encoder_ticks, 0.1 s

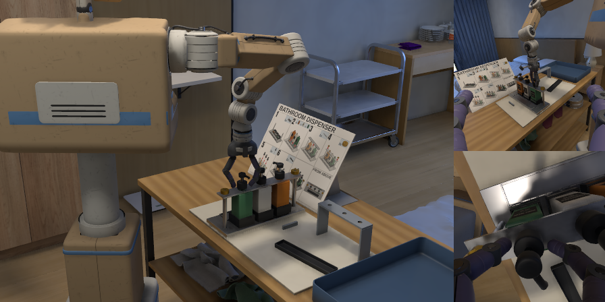R joints 81 57 -125 107 -50 -16 -148, 281 -386 986, 0 0 -100, 23 -97 0, 40, tips 0 -28 146, 0 29 147. L joints 41 43 -34 82 -77 47 107, 364 152 1260, -13 -99 -7, -99 14 -7, 126, tips 0 75 146, 0 -74 147. Torso joints 750. Base. Camera -1429 -368 1784, 93 2 -37, 2 -100 0
2972,2702,625,3268,1479,1865,363,40,0,-28,146,0,29,147,2516,2543,1664,2975,1176,2588,3263,126,0,75,146,0,-74,147,750,0,0,2048

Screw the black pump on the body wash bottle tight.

2973,2702,624,3268,1479,1865,363,32,0,-23,146,0,24,147,2516,2543,1664,2975,1176,2588,3263,126,0,75,146,0,-74,147,750,0,0,2048
